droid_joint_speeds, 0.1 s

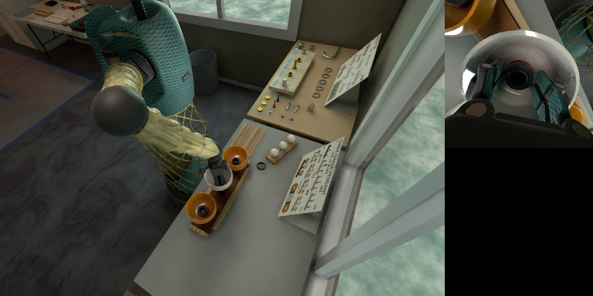R joints 124 38 10 132 -111 -31 -127, 495 -304 168, 2 0 -100, -55 83 -2, 62. Torso joints 826. Base. Camera 828 -752 1144, -33 51 -80, 90 43 -10

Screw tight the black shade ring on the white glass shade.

[-0.03, -0.04, 0.04, -0.01, -0.02, -0.06, 0.05, 0.59, 0.000, 0.000, 0.000, 0.00]
